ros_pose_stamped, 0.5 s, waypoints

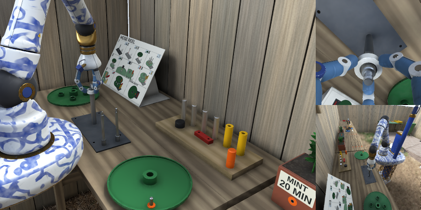R 366 266 166, 1 0 -100, -30 95 -1, 34, tips 0 -25 146, 22 12 146, -21 13 146. Base. Camera -22 -800 613, 50 75 -42, 84 -55 2
pose: {position: {x: 0.3660, y: 0.2657, z: 0.1661}, orientation: {x: -0.151, y: 0.989, z: -0.003, w: 0.007}}
gripper: {position: 0.0338}
thumb: {thumb_x: 0.0000, thumb_y: -0.0250, thumb_z: 0.1459}
index: {index_x: 0.0220, index_y: 0.0119, index_z: 0.1462}
middle: {middle_x: -0.0214, middle_y: 0.0125, middle_z: 0.1461}
base: {forward: 0.0000, left: 0.0000, turn_left: 0.000}

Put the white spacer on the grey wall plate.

pose: {position: {x: 0.3648, y: 0.2661, z: 0.1422}, orientation: {x: -0.150, y: 0.980, z: -0.048, w: 0.125}}
gripper: {position: 0.0200}
thumb: {thumb_x: 0.0000, thumb_y: -0.0224, thumb_z: 0.1449}
index: {index_x: 0.0187, index_y: 0.0090, index_z: 0.1441}
middle: {middle_x: -0.0185, middle_y: 0.0106, middle_z: 0.1452}
base: {forward: 0.0000, left: -0.0002, turn_left: 0.000}
